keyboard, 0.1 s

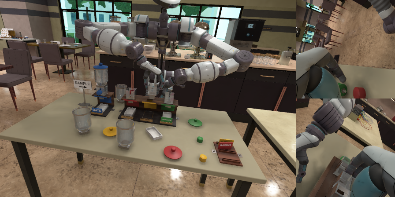R 53 347 969, 3 100 0, 99 -3 -16, 51, tips 22 21 153, 30 92 154, 6 92 154. L 81 494 1115, -45 82 -35, 65 3 -76, 31, tips 21 -23 153, 21 -94 154, 9 -54 93. Base. Camera 1316, 2 41 91, 100 -6 0

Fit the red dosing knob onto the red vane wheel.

R> a2 f3 i2 j1 x15 L> a2 f7 s1 x1
